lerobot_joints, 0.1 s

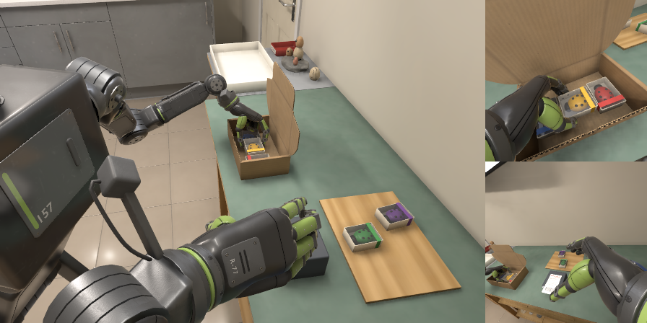R joints 62 46 -37 120 -97 58 -122, 439 -42 1198, -12 78 -62, 93 31 21, 96, tips 15 -12 123, 21 106 124, 4 106 125, -13 107 122, -28 104 102. L joints -21 35 52 99 68 -75 -3, 315 547 873, 16 -37 -91, -92 -40 0, 51, tips 15 -14 125, 23 -80 126, 6 -79 125, -10 -42 56, -22 -42 51. Torso joints 447. Base. Camera 484 -311 1516, -18 75 -64, 97 23 0
{"right_j1.pos": 61.6, "right_j2.pos": 46.0, "right_j3.pos": -36.8, "right_j4.pos": 120.2, "right_j5.pos": -96.7, "right_j6.pos": 58.2, "right_j7.pos": -121.9, "right_grip.pos": 100, "right_thumb_x.pos": 14.9, "right_thumb_y.pos": -12.0, "right_thumb_z.pos": 123.1, "right_index_x.pos": 21.1, "right_index_y.pos": 105.6, "right_index_z.pos": 124.2, "right_middle_x.pos": 3.9, "right_middle_y.pos": 106.3, "right_middle_z.pos": 125.3, "right_ring_x.pos": -12.5, "right_ring_y.pos": 106.7, "right_ring_z.pos": 121.6, "right_little_x.pos": -28.1, "right_little_y.pos": 104.4, "right_little_z.pos": 102.2, "left_j1.pos": -21.2, "left_j2.pos": 35.0, "left_j3.pos": 52.5, "left_j4.pos": 98.8, "left_j5.pos": 67.6, "left_j6.pos": -75.2, "left_j7.pos": -3.4, "left_grip.pos": 53, "left_thumb_x.pos": 14.9, "left_thumb_y.pos": -13.6, "left_thumb_z.pos": 124.7, "left_index_x.pos": 23.4, "left_index_y.pos": -79.7, "left_index_z.pos": 125.6, "left_middle_x.pos": 6.0, "left_middle_y.pos": -79.5, "left_middle_z.pos": 125.4, "left_ring_x.pos": -10.4, "left_ring_y.pos": -42.4, "left_ring_z.pos": 56.1, "left_little_x.pos": -22.0, "left_little_y.pos": -42.2, "left_little_z.pos": 50.9, "t1.pos": 447.5, "forward.pos": 0.0, "left.pos": 0.0, "turn_left.pos": 0.0}

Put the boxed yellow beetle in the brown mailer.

{"right_j1.pos": 61.6, "right_j2.pos": 46.0, "right_j3.pos": -36.8, "right_j4.pos": 120.2, "right_j5.pos": -96.7, "right_j6.pos": 58.2, "right_j7.pos": -121.9, "right_grip.pos": 100, "right_thumb_x.pos": 14.9, "right_thumb_y.pos": -12.0, "right_thumb_z.pos": 123.1, "right_index_x.pos": 21.1, "right_index_y.pos": 105.6, "right_index_z.pos": 124.3, "right_middle_x.pos": 3.9, "right_middle_y.pos": 106.3, "right_middle_z.pos": 125.3, "right_ring_x.pos": -12.6, "right_ring_y.pos": 106.7, "right_ring_z.pos": 121.6, "right_little_x.pos": -28.1, "right_little_y.pos": 104.3, "right_little_z.pos": 102.2, "left_j1.pos": -21.1, "left_j2.pos": 34.4, "left_j3.pos": 51.9, "left_j4.pos": 98.1, "left_j5.pos": 67.2, "left_j6.pos": -74.2, "left_j7.pos": -4.4, "left_grip.pos": 38, "left_thumb_x.pos": 15.9, "left_thumb_y.pos": -27.6, "left_thumb_z.pos": 122.7, "left_index_x.pos": 23.4, "left_index_y.pos": -72.7, "left_index_z.pos": 124.6, "left_middle_x.pos": 6.0, "left_middle_y.pos": -73.5, "left_middle_z.pos": 124.4, "left_ring_x.pos": -10.1, "left_ring_y.pos": -42.2, "left_ring_z.pos": 56.3, "left_little_x.pos": -21.3, "left_little_y.pos": -41.3, "left_little_z.pos": 51.4, "t1.pos": 447.5, "forward.pos": 0.1, "left.pos": 0.0, "turn_left.pos": 0.0}
